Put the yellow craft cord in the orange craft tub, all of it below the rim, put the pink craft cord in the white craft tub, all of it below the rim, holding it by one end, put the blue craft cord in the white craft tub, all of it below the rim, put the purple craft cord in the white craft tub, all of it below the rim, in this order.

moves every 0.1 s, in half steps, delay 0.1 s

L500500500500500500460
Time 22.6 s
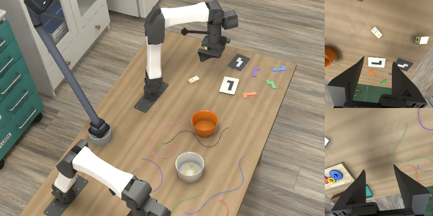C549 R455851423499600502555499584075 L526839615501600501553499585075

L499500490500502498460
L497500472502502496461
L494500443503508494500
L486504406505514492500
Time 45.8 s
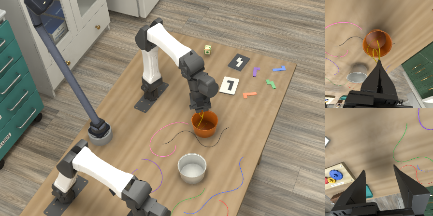C549 R455851423499600502555499584075 L521845541517598490598482499000

L516646502508504515500
L514618504503504508500
L513586506
L514554502
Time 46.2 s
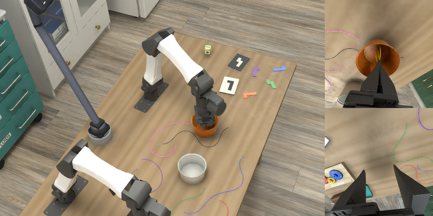C549 R455851423499600502555499584075 L522865543507600499600493497000

hold
L510520497
hold
hold
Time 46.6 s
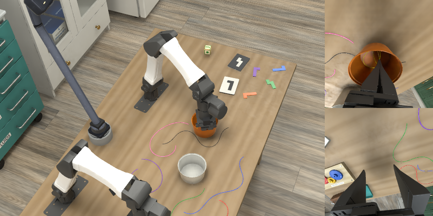C549 R455851423499600502555499584075 L524870543508600497600492497000

hold
hold
hold
hold
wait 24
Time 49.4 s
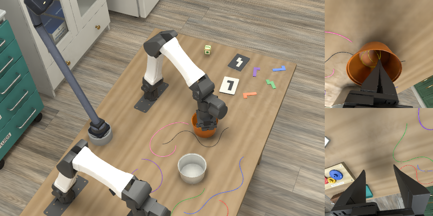C549 R455851423499600502555499584075 L524870543509600496600491497000

hold
L499514506502502504526
hold
hold
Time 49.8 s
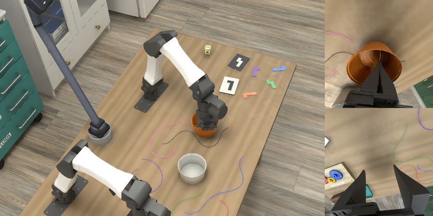C549 R455851423499600502555499584075 L524870543509600496600491497003

hold
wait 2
R501496508498490498500 L500486504500500502500
R504492517496480496500 L500456502498502502500
R506488533495466491500 L498414500
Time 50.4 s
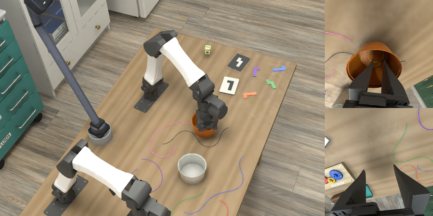C549 R455851423499600502554499584075 L524870543509600496600491496026

R509484549493454489500 L497374494498506502500
R512476560493444487500 L484356482500508502500
R514470560492442485500 L460362478504510504500
R515474550492446485500 L425400470513514509500
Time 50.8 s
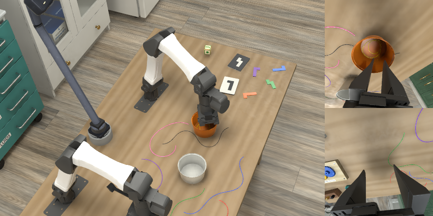C549 R456850430501600502538498592075 L526857540510599495599490496026

R512480538493456487500 L390444456519518512500
R508486523495468491500 L373492444521518510500
L372534436521516508500
L383568433522512504500
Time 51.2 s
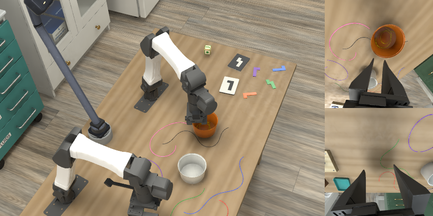C549 R457848435504600500519499598075 L512848532506600498598494483026

L396594436520510502500
L412614444516508498500
L427624452512508497500
L450612462509504495500
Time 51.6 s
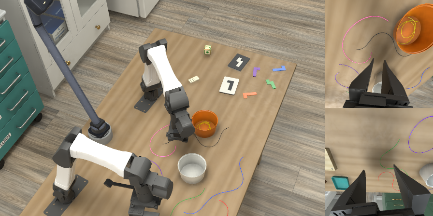C549 R457848435505600500517499599075 L496859523503600506596498473026

L473590471505502494500
L490560479
hold
hold
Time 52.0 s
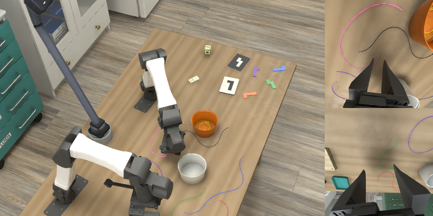C549 R457848435505600500517499599075 L491870519504599509596499471026

hold
L496522502502498498500
L494526501504498500500
L490536499502498502500
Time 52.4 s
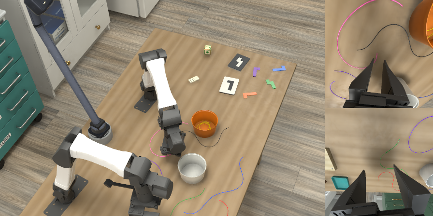C549 R457848435505600500517499599075 L492870518505600508596497471026

L487544494
L485552492
L483554494502498504500
L483552494
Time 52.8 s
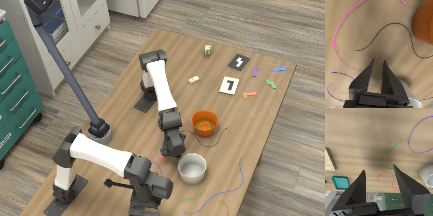C549 R457848435505600500517499599075 L491874517505600508596498471026

L484548498
L486546498
L488550503502500502500
L487550507
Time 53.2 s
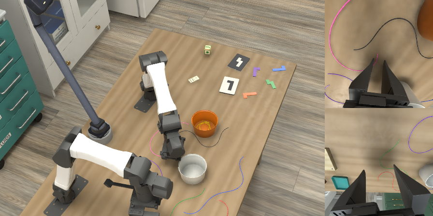C549 R457848435505600500517499599075 L491876515505600505596497472026

L487550511
hold
hold
L485548512508500505474
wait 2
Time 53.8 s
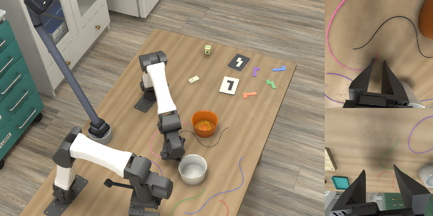C549 R457848435505600500517499599075 L491877515505600504596496472022

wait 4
L501512508504500500500
L503480508502500500500
L503454506498500498500
L502430504492500497500
